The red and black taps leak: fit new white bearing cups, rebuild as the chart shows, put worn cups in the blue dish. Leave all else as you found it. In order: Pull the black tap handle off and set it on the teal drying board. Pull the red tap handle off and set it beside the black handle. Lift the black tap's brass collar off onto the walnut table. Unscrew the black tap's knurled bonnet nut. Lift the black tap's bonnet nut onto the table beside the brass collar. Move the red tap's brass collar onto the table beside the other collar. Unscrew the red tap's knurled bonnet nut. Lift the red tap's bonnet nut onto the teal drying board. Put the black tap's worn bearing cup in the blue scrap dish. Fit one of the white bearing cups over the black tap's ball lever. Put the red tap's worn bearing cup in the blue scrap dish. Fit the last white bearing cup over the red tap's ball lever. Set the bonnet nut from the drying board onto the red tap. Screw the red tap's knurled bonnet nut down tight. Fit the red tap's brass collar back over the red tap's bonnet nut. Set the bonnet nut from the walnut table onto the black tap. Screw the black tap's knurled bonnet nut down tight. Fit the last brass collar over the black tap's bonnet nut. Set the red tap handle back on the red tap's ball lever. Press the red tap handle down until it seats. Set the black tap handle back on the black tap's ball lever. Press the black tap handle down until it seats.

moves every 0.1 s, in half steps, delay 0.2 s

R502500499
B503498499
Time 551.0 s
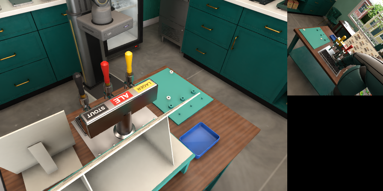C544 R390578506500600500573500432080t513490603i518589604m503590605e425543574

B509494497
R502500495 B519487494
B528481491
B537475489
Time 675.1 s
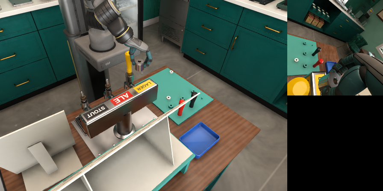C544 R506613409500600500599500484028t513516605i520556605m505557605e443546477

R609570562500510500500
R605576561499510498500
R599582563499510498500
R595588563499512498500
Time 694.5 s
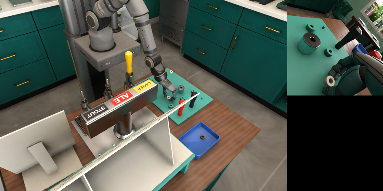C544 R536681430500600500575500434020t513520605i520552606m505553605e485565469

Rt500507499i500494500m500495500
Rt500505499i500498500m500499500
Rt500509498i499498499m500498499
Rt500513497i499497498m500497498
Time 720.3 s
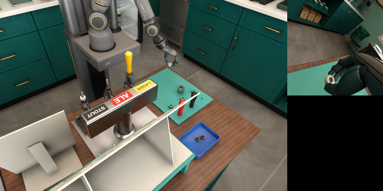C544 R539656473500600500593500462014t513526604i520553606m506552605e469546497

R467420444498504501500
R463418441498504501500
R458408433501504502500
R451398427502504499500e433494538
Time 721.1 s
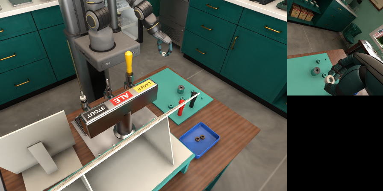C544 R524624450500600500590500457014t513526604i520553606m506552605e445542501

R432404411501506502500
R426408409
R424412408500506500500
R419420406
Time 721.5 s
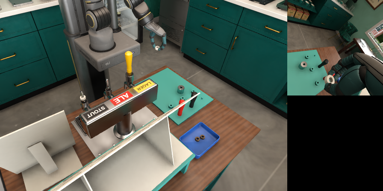C544 R515610438500600501590501455014t513526604i520553606m506552605e441542504

R414428405500506500500
R407442404
R401456404498506501500
R395478406
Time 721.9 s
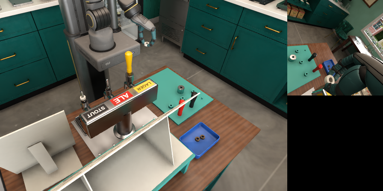C544 R499597422500600501588500453014t513526604i520553606m506552605e441542502

R390498409498506501500
R389526418
R391554428501506502500t501508499
R401578443
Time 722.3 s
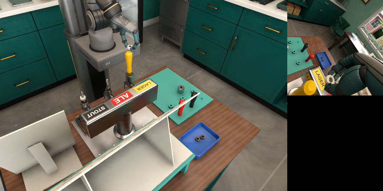C544 R484596410500600500587500451014t513526604i520553606m506552605e444542496

R414592457
R432596471
R448590484500502500500
R467574492
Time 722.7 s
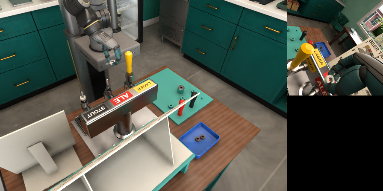C544 R470609402500600501586501449014t513526605i520553606m506552605e447543488

R481556497
R491536499498502501500
hold
hold
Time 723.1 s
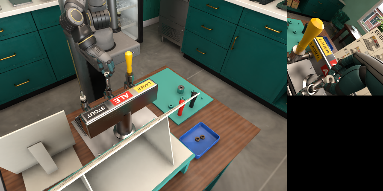C544 R466620401500600501586500449014t513526605i520553606m506552605e449544484

hold
hold
R501500497
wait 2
R501504497
R500508496
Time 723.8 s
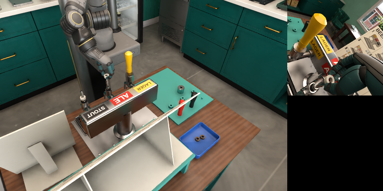C544 R466621401500600500586500448014t513526605i520553606m506552605e449544484

R500512496
R500512494
R500512496
R499510498
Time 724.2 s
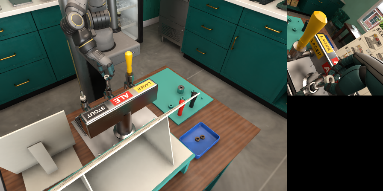C544 R466622400500600500586500448014t513526605i520553606m506552605e449544483

R500510500
R500510500
R500514500
R501496497
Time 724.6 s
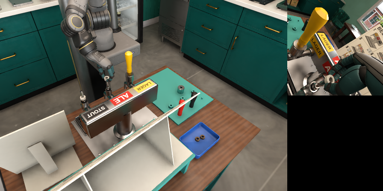C544 R465624400500600500586500448014t513526605i520553606m506552605e449545482

hold
hold
hold
hold
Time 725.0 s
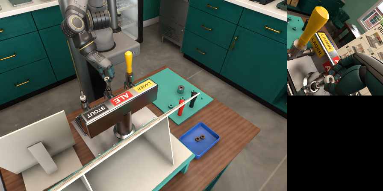C544 R466623400500600500586500448014t513526605i520553606m506552605e449545482

R500500500
R500496500
R500490500
R499486498
hold
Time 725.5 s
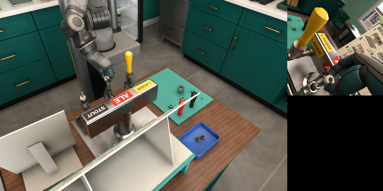C544 R466623400500600500586500448014t513526605i520553606m506552605e449544482

hold
hold
hold
R500502500
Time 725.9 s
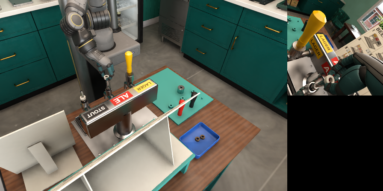C544 R465621400500600500586500448014t513526605i520553606m506552605e449544483

R501506502501502497500
R501510502
R500510500
R500510500
R500510500
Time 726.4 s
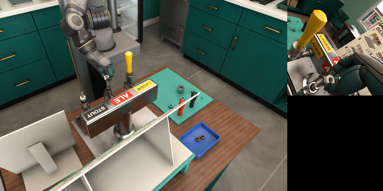C544 R465623400501600500585500448014t513526605i520553606m506552605e449544482

R500510500
R502512499
R502512499
R502514499
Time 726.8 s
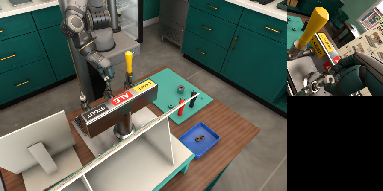C544 R465624401501600500585500448014t513526605i520553606m506552605e449545482

R499516498
R499516498
R499516498
R500514500
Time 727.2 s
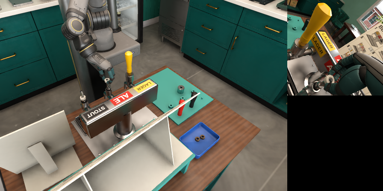C544 R466627400501600500585500448014t513526605i520553606m506552605e450545481

R500514500t501509497i500497499
R500516500
R500516500
R502516499
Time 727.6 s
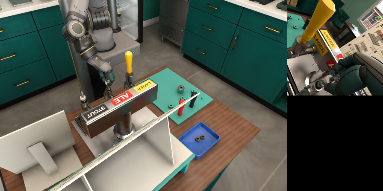C544 R465629401501600500585500448014t514526604i521554606m506552605e450545480

R502514499
R500514500
R500514500
R500516500
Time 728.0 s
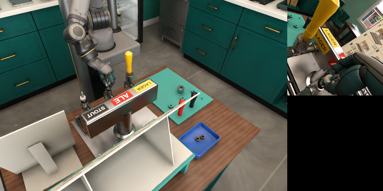C544 R466632401501600500585500448014t514526604i521554606m506552605e451546479

R500514500
hold
hold
hold
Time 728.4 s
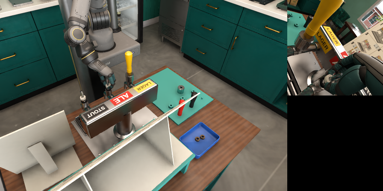C544 R466633401501600500585499447014t514526604i521554606m506552605e451546478

R501502497500498500500t500506498m499497499
Rt500502500i500499500m500499500
Rt500499500i500501500m500501500
Rt500499500i500502500
Rt500499500i500502500m500502500
R500498500t500498500i500503500m500503500
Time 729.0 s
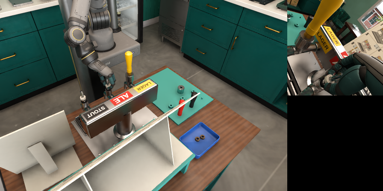C544 R466634401501600500586499448016t514525605i521554606m505553605e451546477

R500484500t500495500i500505500m500506500
R500466500t500489500i499510500m500511500
R500446500500502500500t499487500i499511500m500513500
R504430498
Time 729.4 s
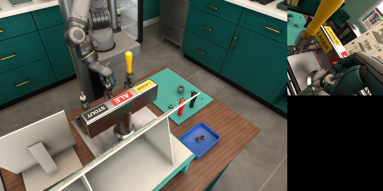C544 R466632401501600500586499448026t513520605i521560606m505559605e451546478

R516416498
R533408495
R561402497500502500500
R587404501501504502500
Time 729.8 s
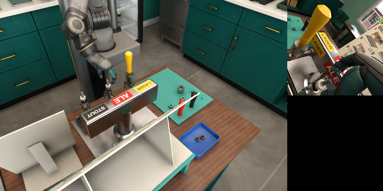C544 R467622401501600500585499447045t513511605i520568606m505568605e449544484

R612416511
R627434520500506500500
R636464531
R639490541499506498500
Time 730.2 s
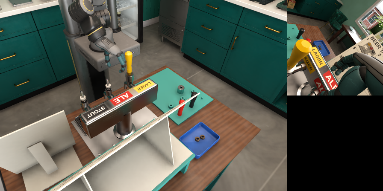C544 R483606401500600500584500446045t512510605i520568606m505568605e449543489

R636518548499506498500
R632538554500506500500
R625556557500506500500
R617570560500506500500
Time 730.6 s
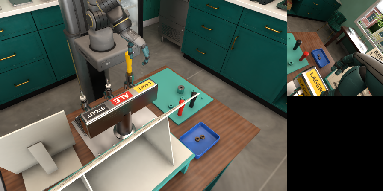C544 R504607408500600500582500443045t512510605i520568606m505569605e450543490

R609582562499506498500
R604590564499506498500
R597598564
R590604563500504500500
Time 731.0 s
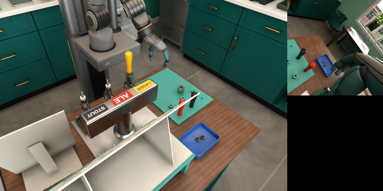C544 R522619418500600500580500440046t512510605i520568606m505569605e456544489

R586608562500506500500
R581612562
R577614562499506498500
R572616561499506498500
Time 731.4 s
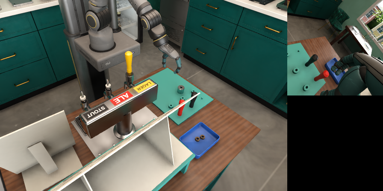C544 R537636427499600501578501438046t512510605i520568606m505569605e466547486

R567620559
R562620557499504498500
R553616552500504500500
R543608543
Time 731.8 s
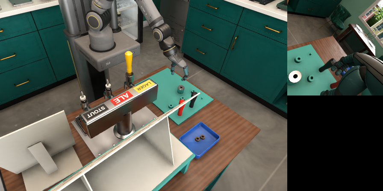C544 R547652436500600500576501436046t512510605i520568606m505569605e481554487

R529598529
R515588516
R505570507
R501552502
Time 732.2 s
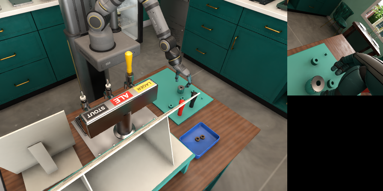C544 R554669442499600500575501434046t512510605i520568606m505569605e493564488

R498532501
hold
hold
R499500498
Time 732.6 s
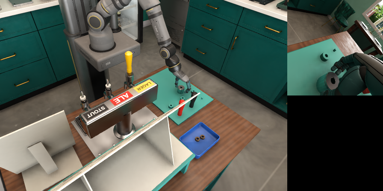C544 R554678443499600500575501434046t512510605i520568606m505569605e496568486

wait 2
R499496498499502498500t500507500i500495500m500495500
hold
R499494498i500495500m500495500
R499496498t501500500i500494500m500495500
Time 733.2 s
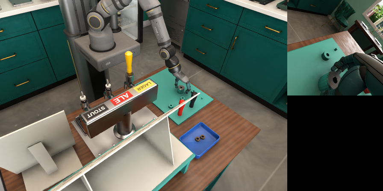C544 R554678443500600500575500434039t513514605i520565606m505565605e496568486

Rt500498500i500494500m500495500
Rt500498500i500494500m500495500
Ri500498500m500495500
Rm500495500
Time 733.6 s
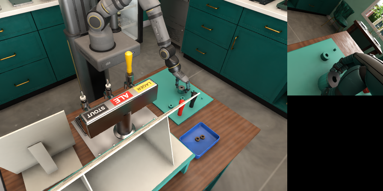C544 R554677443500600500575500434033t513514605i520559606m505560605e496568487

Rm500495500
R497496499t500507499i499495499m500498499
R497482499t501512498i499493498m500497498
R496462495500498500500t501515497i499492498m500496497
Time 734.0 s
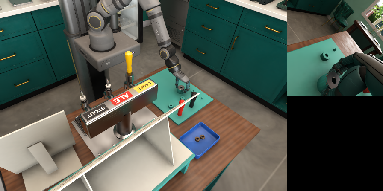C544 R554677443500600500575500434032t513513605i520559606m505557606e496567487

R490432487500496500500t501513498i499494499
R482406477500492500500t501513498i499493499m500495499
R471386464500488500500t501514497i499492498m500494498
R462374455500484500500t501516497i499491498m500493498
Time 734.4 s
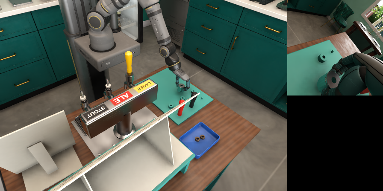C544 R553671442500600500576500435029t513515604i520557606m505557605e491562487

R452372446500480500500t501517496i499490497m499492497
R444372443500476500500
R437374439498474501500
R432378439498474501500e398464487
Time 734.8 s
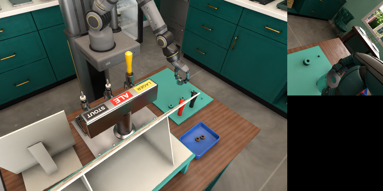C544 R547650434501600500582500443028t512515604i520557606m505557605e475552481

R425382438500476500500
R421388437500474500500
R412394438502474499500
R406400439502474499500
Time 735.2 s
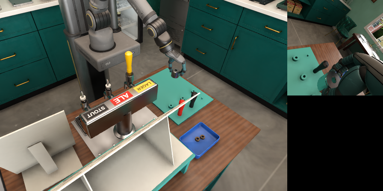C544 R537633426500600499588499453028t512515604i520557605m505556605e459547480

R400408439502474499500
R392416440500474500500
R384426441500474500500
R378436444500476500500
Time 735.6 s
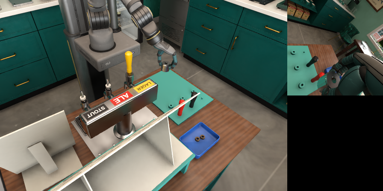C544 R522618417500600500594499465028t512515604i520557605m505556605e452545483

R371448447502476499500
R366462451502476499500
R359478456502474499500
R359494460500476500500
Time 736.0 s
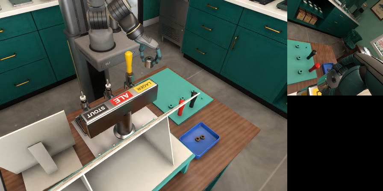C544 R500608408501600499598499480028t512515604i520557605m505556605e449544482

R361512466500478500500
R368528473501482502500
R389538482501486502500
R411546488501490502500
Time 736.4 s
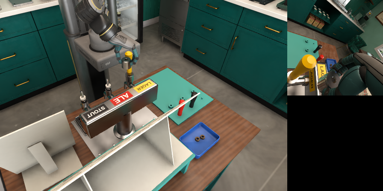C544 R481607402501600499600499491028t512515604i520557605m505556605e445546477

R442544495
R467538498500496500500
R487526499
Rt503517497
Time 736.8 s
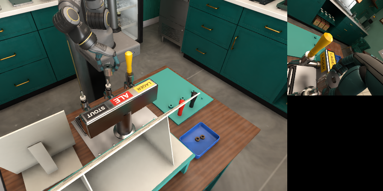C544 R467614401501600500600499497028t512515604i520557605m505556605e442547474

hold
hold
hold
hold
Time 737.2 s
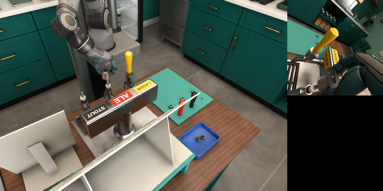C544 R466617401501600499600499497028t513515604i520557605m505556605e442548473

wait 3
R500502500503500501500
R503506501505500502500
R503510501507500501500
R503512501508500503500t501517496i498490497m500494498
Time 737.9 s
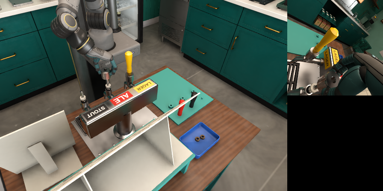C544 R466617401500600500600500497028t513515604i520557605m505556605e442548473

R502512499507500501500
R502510499
R500510500
R500510500
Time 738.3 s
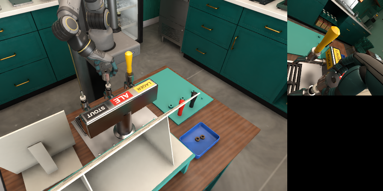C544 R467619401499600504600501497029t513515604i520557605m505556605e442549471

R500510500
R499512498
R499512498
R500514500
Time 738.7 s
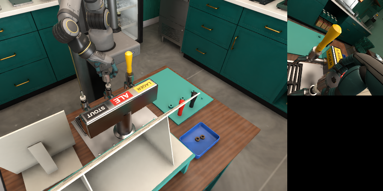C544 R467621401499600504600501497029t513515604i520557605m505556605e442549471

R500514500
R502514499
R502512499
R502512499t500517496
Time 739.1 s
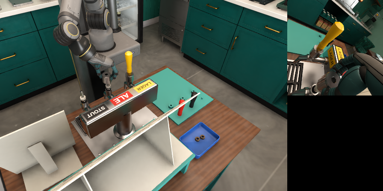C544 R467623401499600505600501497029t513515604i520557605m505556605e442549470

R500514500
R500514500
R500514500
R499514498
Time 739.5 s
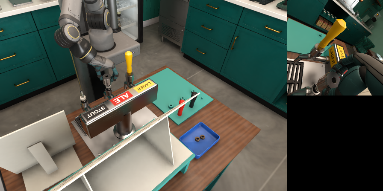C544 R467626401499600504600501497028t511515604i520557605m505556605e442550469

R499514498
R500514500
R500514500
R500514500
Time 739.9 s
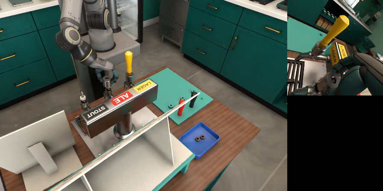C544 R467628401499600505600501497028t511515604i520557605m505556605e441550468

R500514500
R500514500
R502514499
R502514499
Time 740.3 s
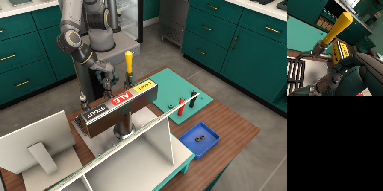C544 R467630401499600504600501497028t511515604i520557605m505556605e441551468

R502514499
R500514500t503517497
R500514500
R499512498
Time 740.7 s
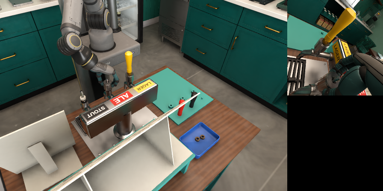C544 R467633401499600505600501497028t511515604i520557605m505556605e441551467

R499510498
hold
hold
hold
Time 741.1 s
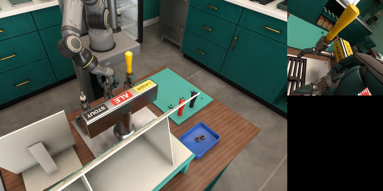C544 R466634401499600504600501497029t512515604i520556605m505556605e441552466

R500504500496506500500
R498504501491512499500
R498502501491530499500
R498502501494548500500
R499502498498576501500
